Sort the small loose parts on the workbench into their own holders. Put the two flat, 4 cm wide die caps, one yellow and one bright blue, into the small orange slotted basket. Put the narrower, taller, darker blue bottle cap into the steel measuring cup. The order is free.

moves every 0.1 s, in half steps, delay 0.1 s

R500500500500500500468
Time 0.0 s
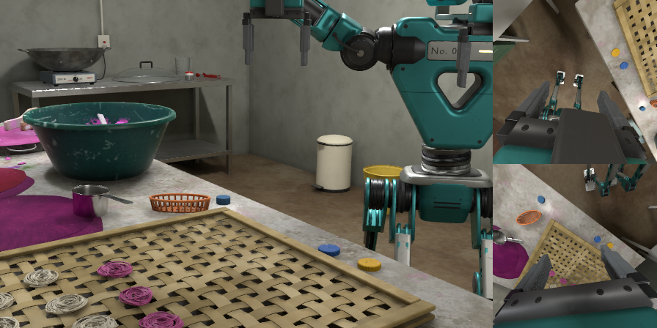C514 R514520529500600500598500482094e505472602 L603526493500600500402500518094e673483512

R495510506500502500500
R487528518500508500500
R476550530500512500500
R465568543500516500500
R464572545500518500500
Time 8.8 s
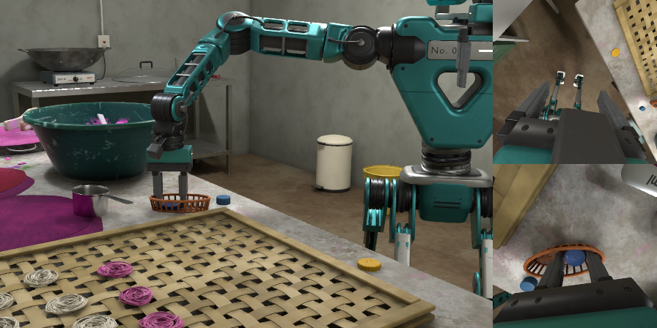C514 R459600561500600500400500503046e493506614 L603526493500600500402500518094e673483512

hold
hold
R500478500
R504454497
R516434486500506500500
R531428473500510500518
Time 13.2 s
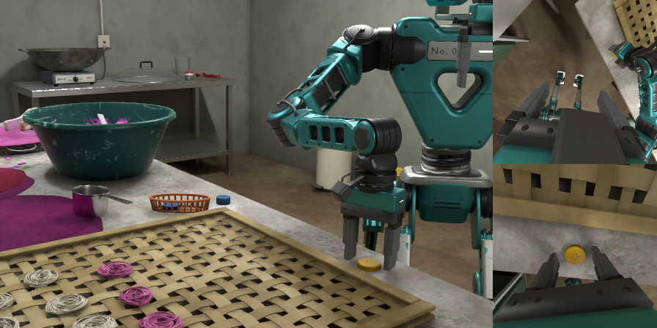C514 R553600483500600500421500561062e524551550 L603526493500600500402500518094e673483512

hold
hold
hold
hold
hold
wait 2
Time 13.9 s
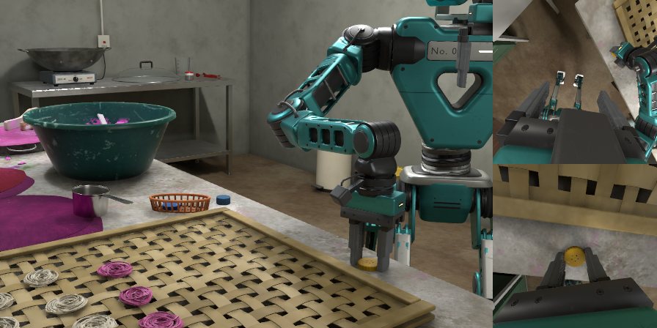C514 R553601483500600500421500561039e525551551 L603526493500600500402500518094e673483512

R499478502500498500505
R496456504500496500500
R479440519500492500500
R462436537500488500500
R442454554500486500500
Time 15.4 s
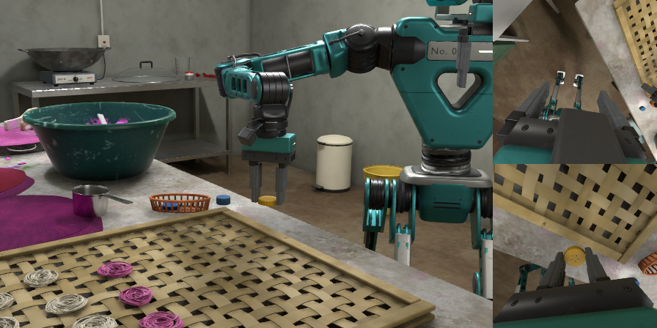C514 R509585524500600500405500531039e494532594 L603526493500600500402500518094e673483512

R424496571501486498500
R422494571500486500500
R421494572500484500500
R422496571500484500500
R422496571500484500500
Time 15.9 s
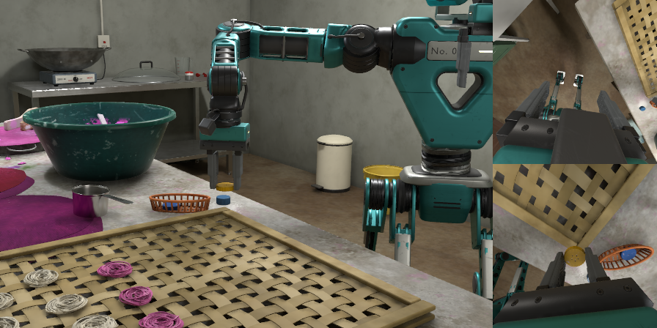C514 R488584544501600500401501517039e493511613 L603526493500600500402500518094e673483512

R425500570502484501500
R432506564502486501500
R450516546500490500500
R468524529499492502500
R486518515
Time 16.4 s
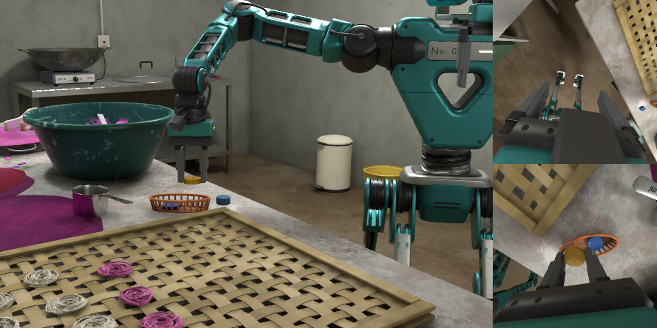C514 R471586560501600500400501505039e496499621 L603526493500600500402500518094e673483512

hold
hold
R501500498
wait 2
R501500498
hold
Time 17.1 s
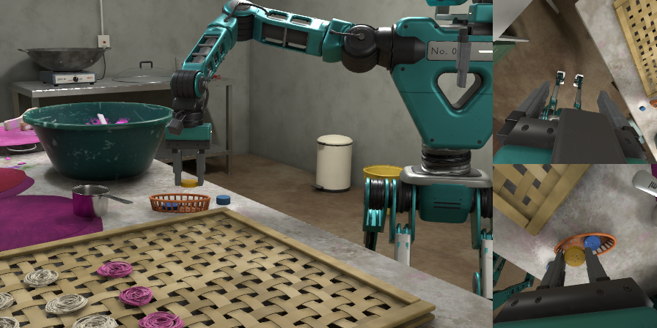C514 R470587561500600500400500503039e496499621 L603526493500600500402500518094e673483512

R501500498
hold
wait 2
R500516500
R499532502
R499540502501500498500
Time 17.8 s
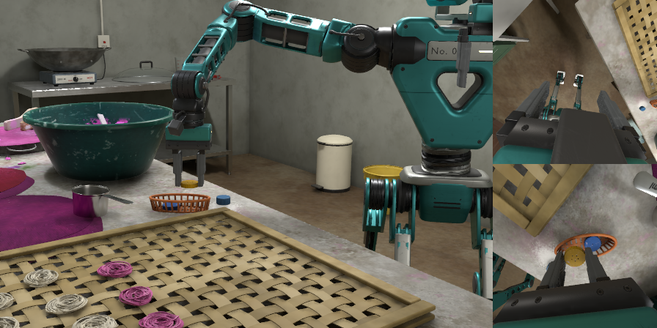C514 R470588560500600500400500503039e496499621 L603526493500600500402500518094e673483512

R499538502
R500532500
R500524500499500502510
R500512500499500502505
R500504500500500500500
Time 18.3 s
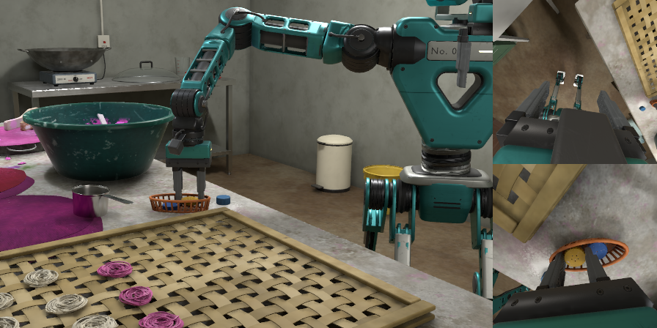C514 R470598561500600500400500503039e495504618 L603526493500600500402500518094e673483512

hold
R500500500
hold
hold
hold
R500484500
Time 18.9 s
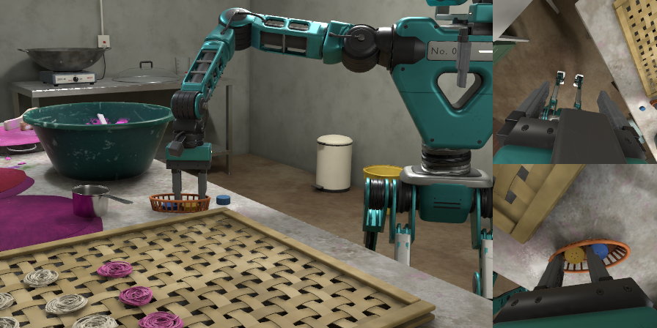C514 R470598561500600500400500503044e494504618 L603526493500600500402500518094e673483512

R502464501
R513450509493504501500
R529446519487510500511
R546464534481512502500
R561488544477514502500e541438552
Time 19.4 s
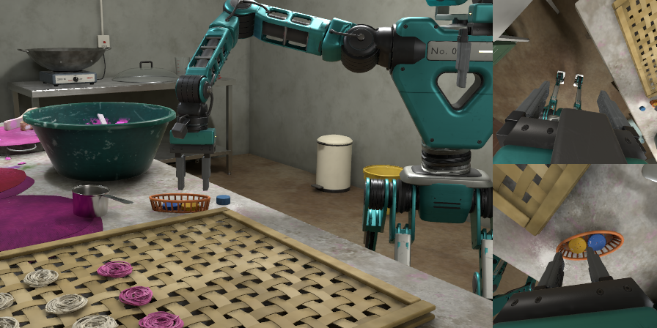C514 R474587564499600493400500508045e500491626 L603526493500600500402500518094e673483512

R561512544479514501500e536456545
R553526538481512502500
R537532525484510501500
R521528513488506501500
R511518505
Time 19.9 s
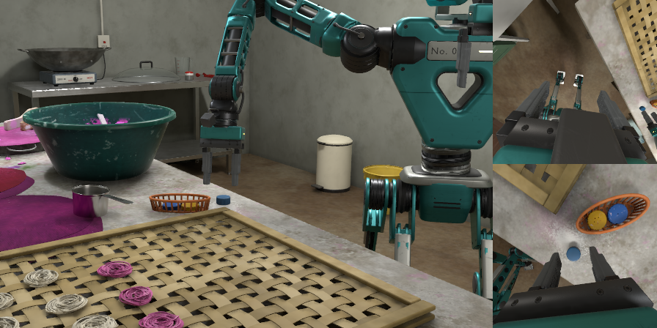C514 R487591573496597477402500519055e506484632 L603526493500600500402500518094e673483512

hold
R500500500
hold
R498502499
R499512497
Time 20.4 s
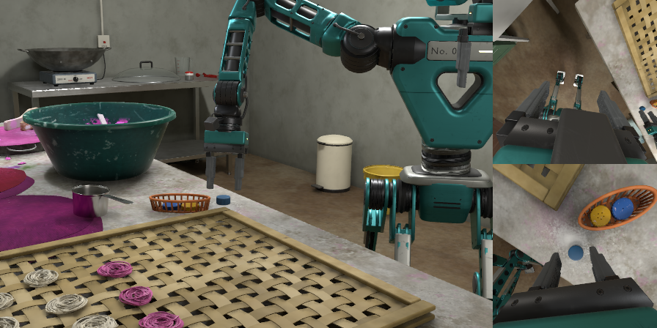C514 R488594574495597475402500519055e506484632 L603526493500600500402500518094e673483512

R498520495
R498522495
R500520496500502500473
R500514500
R500506500
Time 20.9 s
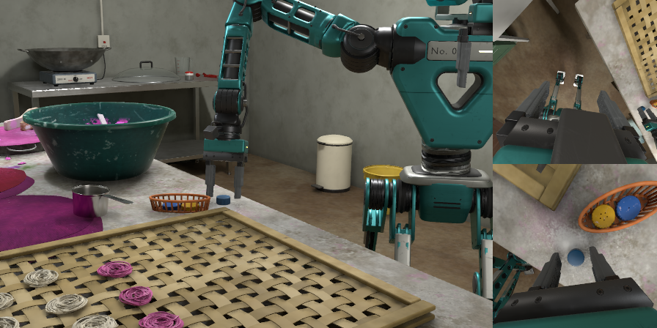C514 R488599572495597475402500520054e503487629 L603526493500600500402500518094e673483512

hold
hold
hold
hold
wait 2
R498482499500502500505
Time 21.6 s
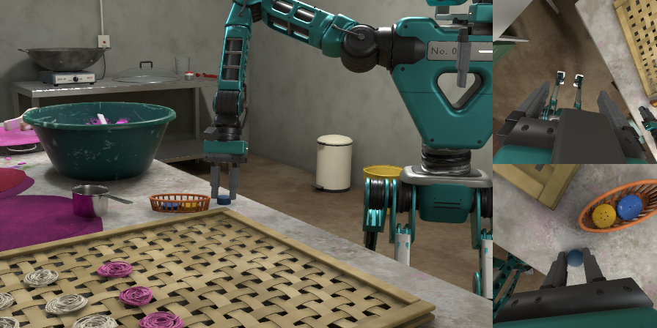C514 R488599572495597475402500520032e503487629 L603526493500600500402500518094e673483512

R494460499500504500500
R479440494500512500500
R459432488500520500500
R432446479500524500500
R413468477500526500500
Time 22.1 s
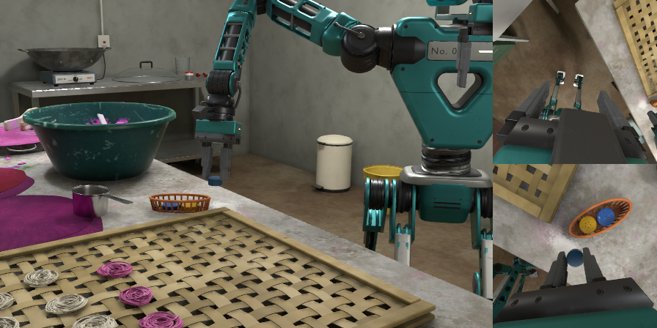C514 R481586571492597475405500531031e507482633 L603526493500600500402500518094e673483512

R404482472500528500500
R403484471499528502500
R402486473499526502500
R403486474502526501500
R403486474502526501500e471554465
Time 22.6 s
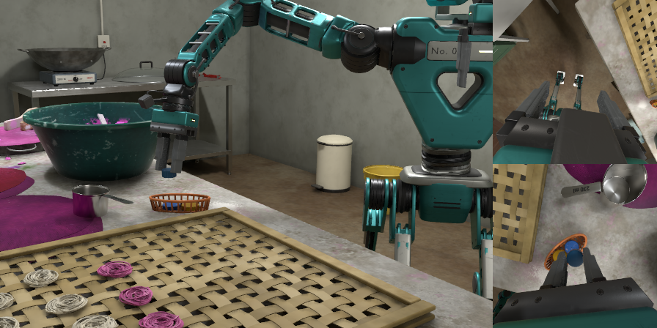C514 R455581563487597478416501554031e501490628 L603526493500600500402500518094e673483512

R402486473499526502500
R403484471499526502500
R402486473501526503500
R407492476501524503500
R416498480501522503500
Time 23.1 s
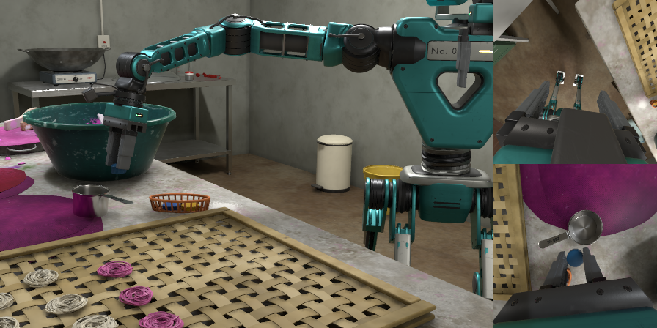C514 R428576556482597482431501573031e493508615 L603526493500600500402500518094e673483512

R437512487501520503500
R459524488501514503500
R477516493501508503500
hold
hold
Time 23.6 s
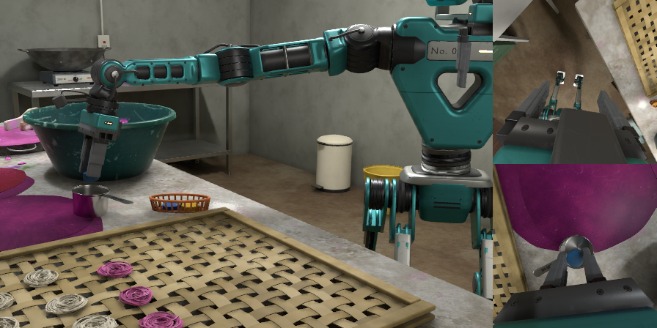C514 R416580553480597485442501581031e493525596 L603526492500600500402500518094e673483512

hold
R498500499
hold
R500508500
R500528500
R501544498
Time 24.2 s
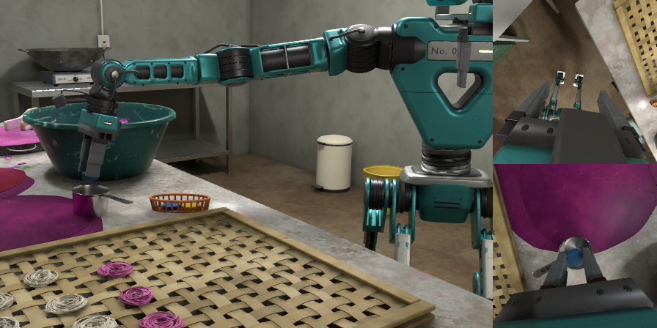C514 R416580553479597485442500581031e493525595 L603526493500600500402500518094e673483512

R499552497
R500552500
R500542500
R500528500502500501510
R500512500500500500504
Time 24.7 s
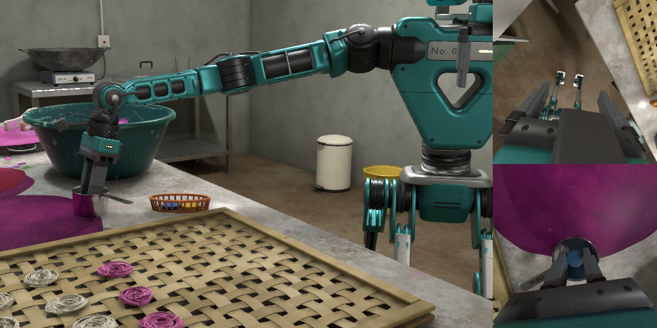C514 R416593553479597485442500581031e494530591 L603526493500600500402500518094e673483512

R500504500
hold
hold
hold
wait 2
R500478500
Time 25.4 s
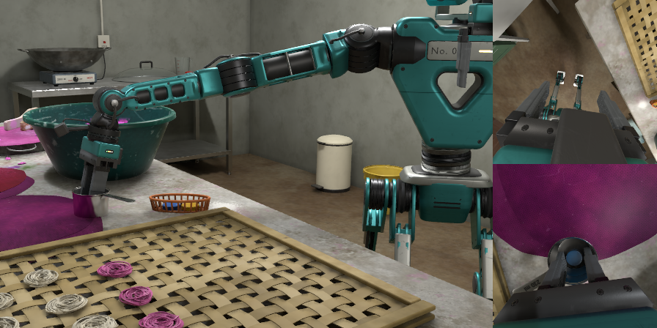C514 R416595553479597485442500581036e494531590 L603526493500600500402500518094e673483512

R500452500
R505422503
R513406504500500500540
R530406511500500500540
R548416515500500500540
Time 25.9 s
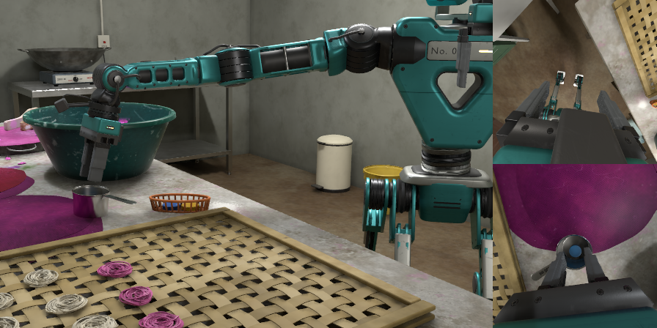C514 R418577553479597485442500581035e492521604 L603526493500600500402500518094e673483512

R550438516500500500540
R541462512500500500540
R524484505499498497540
hold
hold
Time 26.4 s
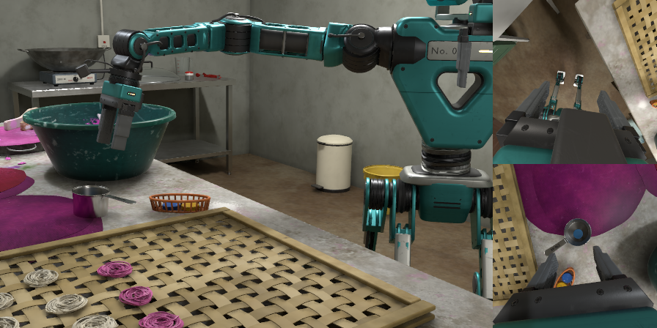C514 R428565556479597485442500581072e493507615 L603526493500600500402500518094e673483512

hold
hold
hold
hold
hold
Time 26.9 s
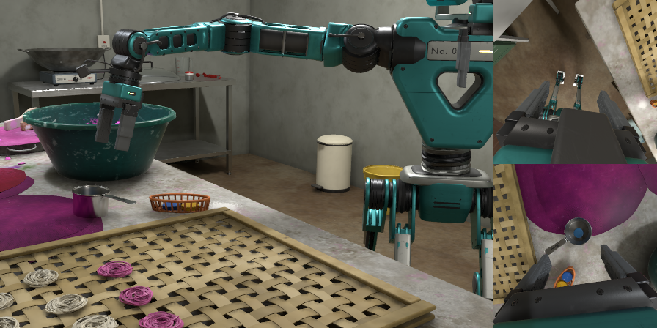C514 R428565556479597485441500581094e493508615 L603526493500600500402500518094e673483512

hold
hold
hold
hold
hold
